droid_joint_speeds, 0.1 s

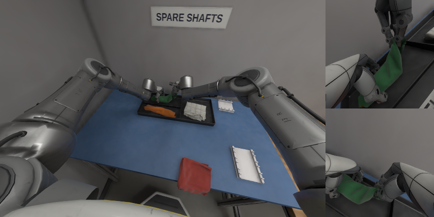R joints 91 17 -120 61 55 -21 106, 828 78 89, 4 29 -96, 99 9 7, 0, tips 17 40 135, 26 54 136, 9 54 137, -11 51 131. L joints 83 39 -122 70 47 -14 85, 817 183 23, 2 -7 -100, -97 24 -3, 61, tips 12 -12 134, 25 -90 135, 7 -89 135, -11 -88 131. Torso joints 835. Base. Head 12 46. Camera 137 18 635, 68 14 -72, 21 -98 0

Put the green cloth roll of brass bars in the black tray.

[-0.04, -0.02, 0.01, -0.04, -0.02, 0.01, -0.01, 1.00, 0.000, 0.000, 0.000, 0.000, 0.000, 0.000, 0.000, 0.000, 0.000, 0.000, 0.000, 0.000, 0.00, -0.01, -0.01, -0.01, 0.02, 0.01, -0.01, 0.41, 0.000, 0.000, 0.000, 0.000, 0.000, 0.000, 0.000, 0.000, 0.000, 0.000, 0.000, 0.000, 0.000, 0.000, 0.000, 0.00, 0.00, 0.00]
